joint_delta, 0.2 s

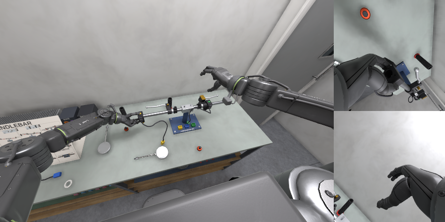R joints 86 95 -89 136 21 -28 71, 493 -289 439, 62 17 -77, 74 20 64, 65, tips 13 0 105, 20 78 105, 5 78 105, -8 34 55, -18 33 50. L joints 65 32 -97 63 -36 41 -89, 583 49 175, 15 -99 2, 4 3 100, 39, tips 13 -14 104, 20 -65 105, 5 -66 105, -9 -36 47, -18 -35 42. Torso joints 930. Base. Head -14 50. Camera 129 -19 736, 62 -15 -77, -24 -97 0

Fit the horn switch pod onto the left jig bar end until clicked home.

R500501500500500500500501t500499500m500500500r500500499l501500499 L502493496502500493506485t504462486i498520495m500520493r500501500l500500500 B500500500
